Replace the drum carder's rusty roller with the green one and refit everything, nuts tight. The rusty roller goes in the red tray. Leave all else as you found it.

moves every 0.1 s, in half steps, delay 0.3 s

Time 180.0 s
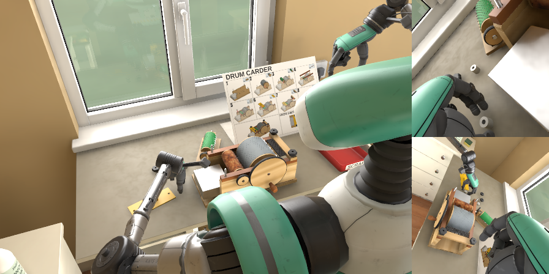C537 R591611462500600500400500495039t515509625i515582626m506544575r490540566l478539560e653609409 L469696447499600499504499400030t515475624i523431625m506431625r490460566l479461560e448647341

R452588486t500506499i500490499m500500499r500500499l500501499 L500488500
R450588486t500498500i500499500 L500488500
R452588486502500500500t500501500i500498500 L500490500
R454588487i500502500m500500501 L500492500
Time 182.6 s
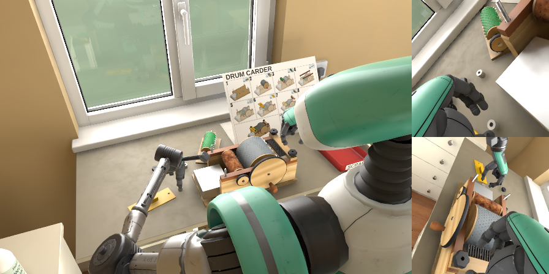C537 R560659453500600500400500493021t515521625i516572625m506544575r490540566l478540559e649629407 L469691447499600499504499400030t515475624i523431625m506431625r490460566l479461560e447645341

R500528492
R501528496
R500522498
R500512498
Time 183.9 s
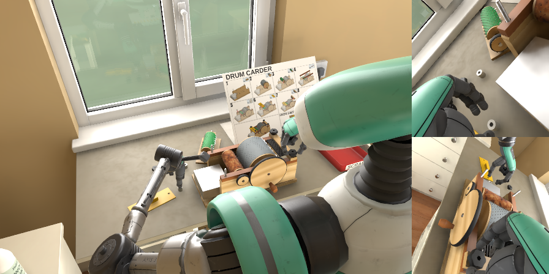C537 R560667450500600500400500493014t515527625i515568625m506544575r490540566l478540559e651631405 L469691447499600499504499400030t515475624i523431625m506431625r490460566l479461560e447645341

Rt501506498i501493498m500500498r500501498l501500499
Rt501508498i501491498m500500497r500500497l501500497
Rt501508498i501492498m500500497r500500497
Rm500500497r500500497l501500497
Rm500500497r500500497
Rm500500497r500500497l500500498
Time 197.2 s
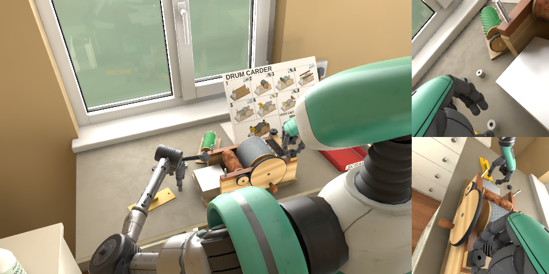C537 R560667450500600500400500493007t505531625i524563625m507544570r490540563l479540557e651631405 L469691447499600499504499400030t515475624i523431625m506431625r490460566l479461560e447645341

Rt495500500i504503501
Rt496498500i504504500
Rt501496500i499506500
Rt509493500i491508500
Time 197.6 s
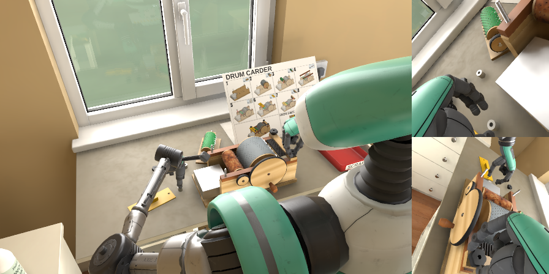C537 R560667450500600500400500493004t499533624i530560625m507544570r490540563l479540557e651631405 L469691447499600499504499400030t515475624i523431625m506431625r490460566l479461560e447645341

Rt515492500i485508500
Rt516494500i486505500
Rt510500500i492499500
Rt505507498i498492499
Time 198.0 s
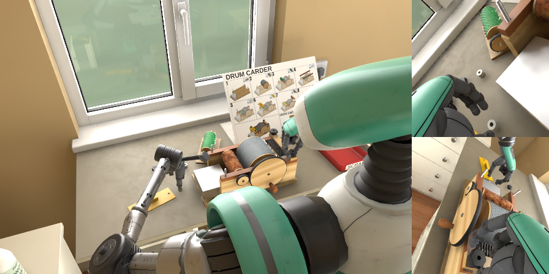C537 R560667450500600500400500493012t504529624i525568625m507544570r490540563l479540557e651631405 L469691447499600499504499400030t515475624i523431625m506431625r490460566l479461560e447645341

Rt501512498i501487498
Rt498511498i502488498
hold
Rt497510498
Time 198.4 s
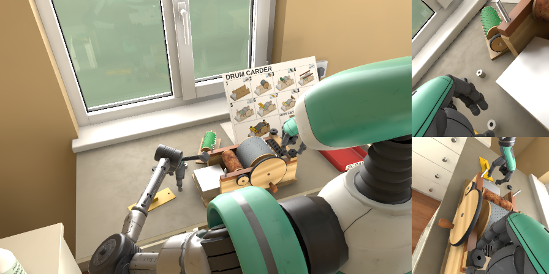C537 R560667450500600500400500493012t516528624i515567625m507544570r490540563l479540557e651631405 L469691447499600499504499400030t515475624i523431625m506431625r490460566l479461560e447645341

Rt496511497i504489497
Rt495512498i505489497
Rt495513498i506488497
Rt496514498i505487497
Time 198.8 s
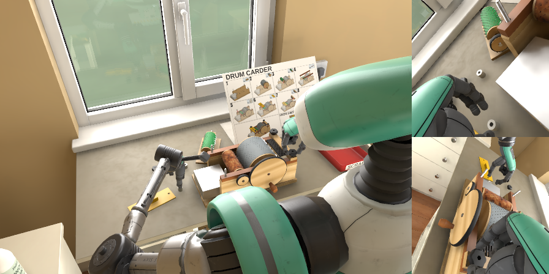C537 R560667450500600500400500493011t514529624i517566625m507544570r490540563l479540557e651631405 L469691447499600499504499400030t515475624i523431625m506431625r490460566l479461560e447645341

Rt497515498i503487497
Rt499515498i501488497
Rt496504500i503499500
Rt496501499i504502500
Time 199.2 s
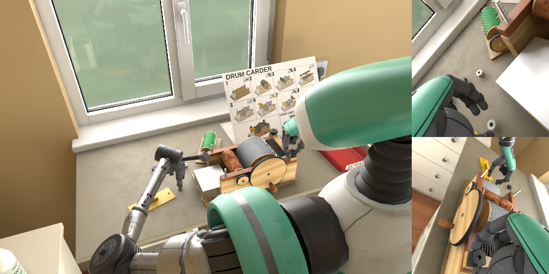C537 R560667450500600500400500493004t503533625i527560625m507544570r490540563l479540557e651631405 L469691447499600499504499400030t515475624i523431625m506431625r490460566l479461560e447645341

Rt495499499i504504500
Rt499497499i502505500
Rt506494500i495507500
Rt514492500i487508500
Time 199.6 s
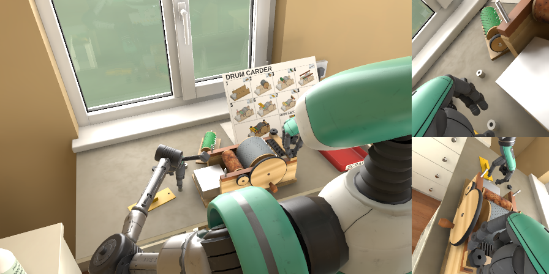C537 R560667450500600500400500493005t497533624i532562625m507544570r490540563l479540557e651631405 L469691447499600499504499400030t515475624i523431625m506431625r490460566l479461560e447645341

Rt517493500i484506500
Rt512498500i489501500
Rt506505499i496495499
Rt502511498i500489498
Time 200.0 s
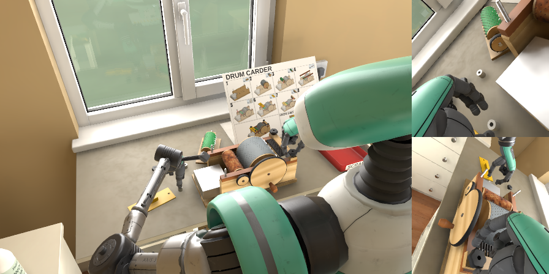C537 R560667450500600500400500493016t511526624i519571625m507544570r490540563l479540557e651631405 L469691447499600499504499400030t515475624i523431625m506431625r490460566l479461560e447645341

Rt500512498i501487498
Rt498510498
Rt497510498i502489498
Rt496510498i503489498
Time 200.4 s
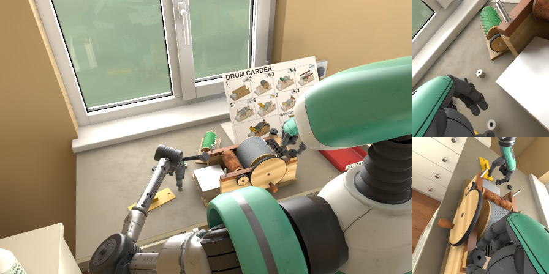C537 R560667450500600500400500493011t516529624i515567625m507544570r490540563l479540557e651631405 L469691447499600499504499400030t515475624i523431625m506431625r490460566l479461560e447645341

Rt495511498i505489497
Rt495513498i506488497
Rt495514498i505488497
Rt497515498i504487497
Rt498515498i502488497
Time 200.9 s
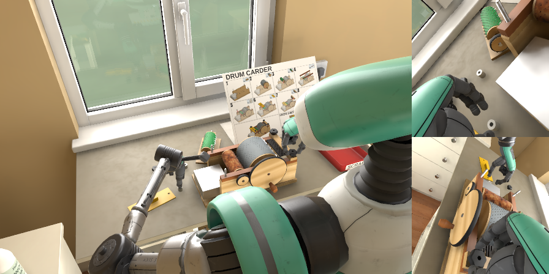C537 R560667450500600500400500493010t511529625i519565625m507544570r490540563l479540557e651631405 L469691447499600499504499400030t515475624i523431625m506431625r490460566l479461560e447645341

Ri500488497
Rt496502499i504500500
Rt495499499i505503500
Ri504505500
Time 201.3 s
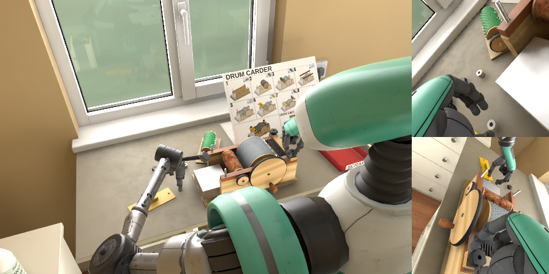C537 R560667450500600500400500494004t502533625i527560625m507544570r490540563l479540557e651631405 L469691447499600499504499400030t515475624i523431625m506431625r490460566l479461560e447645341

Rt502495500i498507500
Rt511492500i490508500
Rt516492500i484507500
Rt515496500i487503500
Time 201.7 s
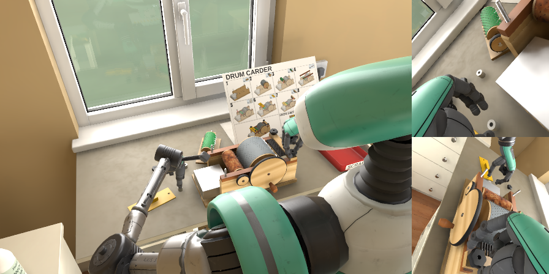C537 R560667450500600500400500493007t498532624i531564625m507544570r490540563l479540557e651631405 L469691447499600499504499400030t515475624i523431625m506431625r490460566l479461560e447645341

Rt509502500i493497500
Rt504509499i499491499
Rt501512498i501488498
Rt498511498i502489498
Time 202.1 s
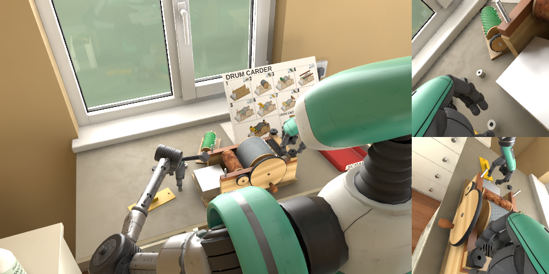C537 R560667450500600500400500493017t515525624i516571625m507544570r490540563l479540557e651631405 L469691447499600499504499400030t515475624i523431625m506431625r490460566l479461560e447645341

Rt497510498
Rt496510497i502489497
Rt496511497i504489497
Rt495512497i505488497
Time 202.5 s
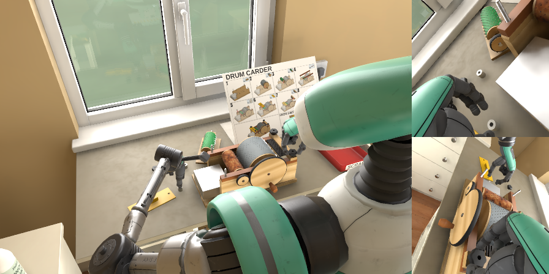C537 R560667450500600500400500493011t516529624i515567625m507544570r490540563l479540557e651631405 L469691447499600499504499400030t515475624i523431625m506431625r490460566l479461560e447645341

Rt495513498i506488497
Rt496514498i505487497
Rt497515498i503487497
Rt499515498
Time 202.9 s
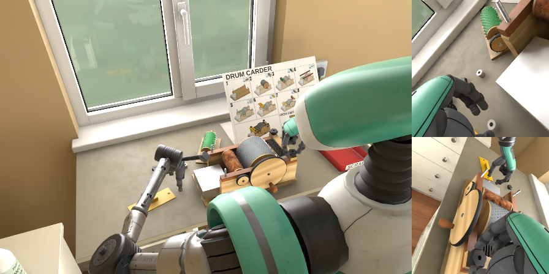C537 R560667450500600500400500493010t510529624i521565625m507544570r490540563l479540557e651631405 L469691447499600499504499400030t515475624i523431625m506431625r490460566l479461560e447645341

Rt496504500i503499500
Rt495500500i504502500
Rt496499499i505504500
Rt500497499i500506500
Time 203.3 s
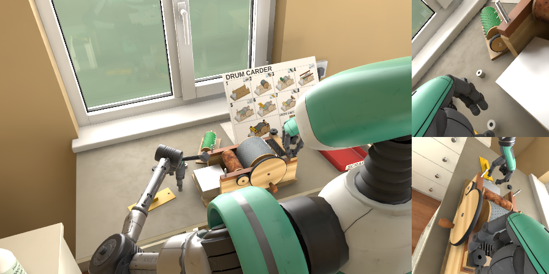C537 R560667450500600500400500494003t502534625i528559625m507544570r490540563l479540557e651631405 L469691447499600499504499400030t515475624i523431625m506431625r490460566l479461560e447645341

Rt508493500i493508500
Rt515491500i486508500
Rt516494500i485505500
Rt511499499i490500500
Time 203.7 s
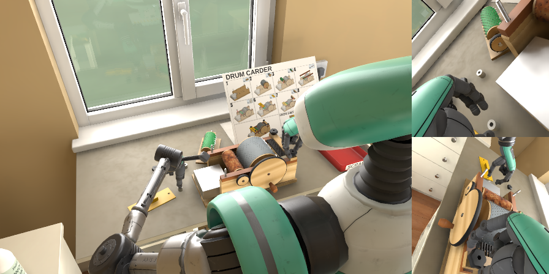C537 R560667450500600500400500493007t499532624i531565625m507544570r490540563l479540557e651631405 L469691447499600499504499400030t515475624i523431625m506431625r490460566l479461560e447645341

Rt505506499i497493499
Rt502511498i501488498
Rt501512498i502488498
Rt498510498
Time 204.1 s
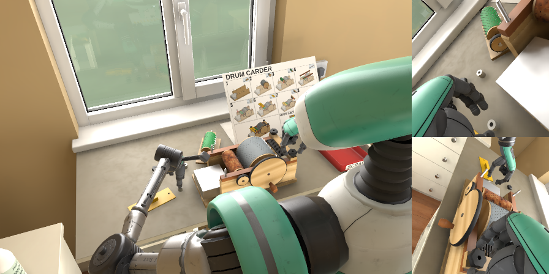C537 R560667450500600500400500493016t516526624i515570625m507544570r490540563l479540557e651631405 L469691447499600499504499400030t515475624i523431625m506431625r490460566l479461560e447645341

Rt497510498
Rt496510498i502489498
Rt496511498i504489497
Rt496511498i505489497
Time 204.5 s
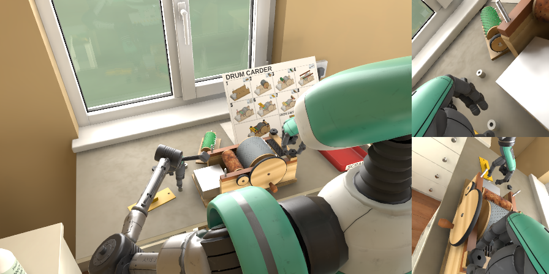C537 R560667450500600500400500493011t515529624i515567625m507544570r490540563l479540557e651631405 L469691447499600499504499400030t515475624i523431625m506431625r490460566l479461560e447645341

Rt496512498i504488497
Rt497513497i503489497
Rt498513497i502489497
hold
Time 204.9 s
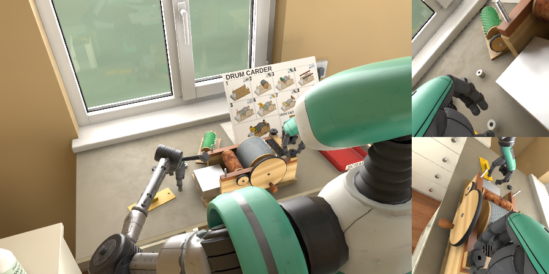C537 R560667450500600500400500493010t509529625i521565625m507544570r490540563l479540557e651631405 L469691447499600499504499400030t515475624i523431625m506431625r490460566l479461560e447645341

Rt497500500i503502500
Rt496497500i503505500
Rt498496500i501505500
Rt504496500i497505500
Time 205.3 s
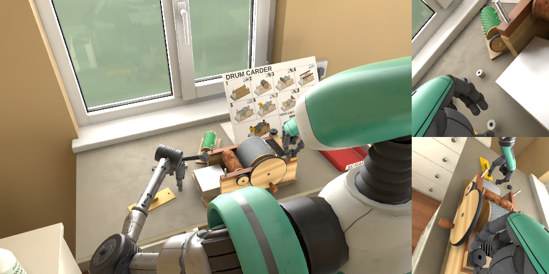C537 R560667450500600500400500493007t505531624i525563625m507544570r490540563l479540557e651631405 L469691447499600499504499400030t515475624i523431625m506431625r490460566l479461560e447645341

Rt509495500i491504500
Rt512497500i488503500
Rt510499500i492501500
Rt506504500i497496500
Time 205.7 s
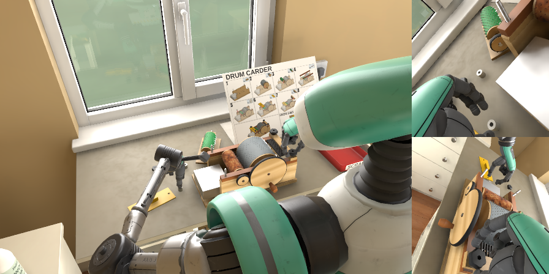C537 R560667450500600500400500493016t509525624i520570625m507544570r490540563l479540557e651631405 L469691447499600499504499400030t515475624i523431625m506431625r490460566l479461560e447645341

Rt502510499i500490499
Rt500513498i501487498
Rt498510498i502489498
hold
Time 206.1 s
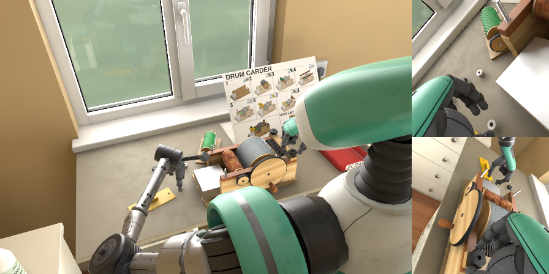C537 R560667450500600500400500493012t517528624i515567625m507544570r490540563l479540557e651631405 L469691447499600499504499400030t515475624i523431625m506431625r490460566l479461560e447645341

Rt498509497
Rt498510497
Rt497510497
Ri502490497
